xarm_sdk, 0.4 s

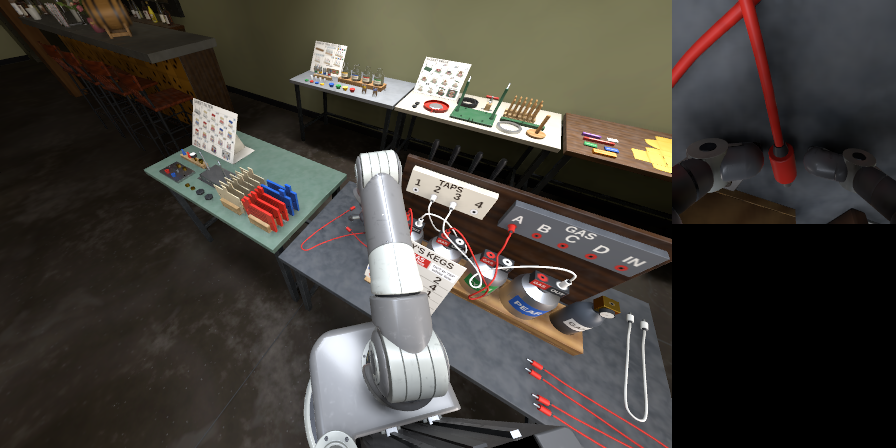R 651 -181 764, -6 -25 -97, 96 -27 1, 28, tips 0 -27 157, 30 126 156, 0 24 160, -30 125 157. Base. Camera 14 142 1669, 62 -12 -77, -19 -98 0
arm.set_servo_cartesian([651.5, -180.5, 764.5, 179.4, 14.8, 74.4])
arm.set_gripper_position(155)
arm.move_thumb(0.0, -26.7, 157.3)
arm.move_index(30.3, 125.8, 155.7)
arm.move_middle(0.0, 24.4, 159.7)
arm.move_ring(-30.3, 124.8, 156.6)
base.move(0.0, 0.0, 0.0)

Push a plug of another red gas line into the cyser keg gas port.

arm.set_servo_cartesian([650.4, -180.3, 760.4, 180.2, 15.0, 74.6])
arm.set_gripper_position(107)
arm.move_thumb(0.0, -22.7, 157.3)
arm.move_index(30.3, 124.0, 157.5)
arm.move_middle(0.0, 19.4, 159.7)
arm.move_ring(-30.3, 125.5, 155.9)
